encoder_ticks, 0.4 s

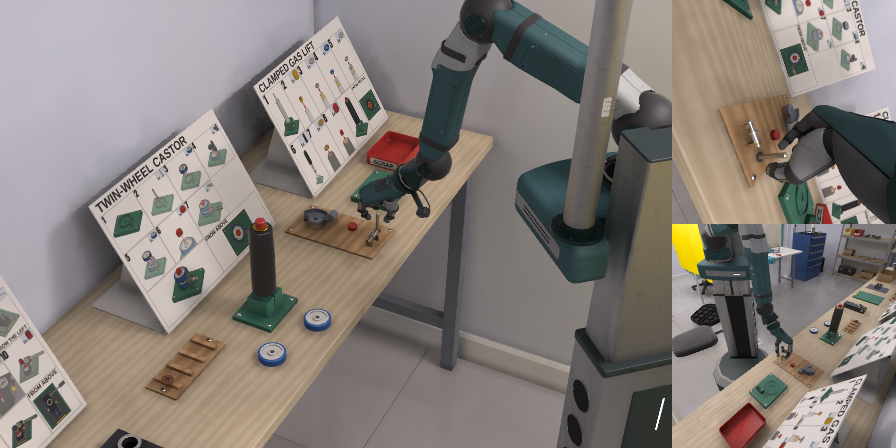R joints -40 63 108 -35 -33, 483 347 49, 35 -13 -93, 42 91 3, 15, tips 15 26 125, 15 67 125, 6 44 75. Torso joints 782. Base. Camera -1291 923 1374, 78 -21 -59, -27 -96 -1
1594,2761,3280,1651,1678,15,15,26,125,15,67,125,6,44,75,782,0,0,2048

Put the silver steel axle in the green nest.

1594,2763,3278,1651,1678,7,15,32,125,15,62,125,6,44,75,782,0,0,2048
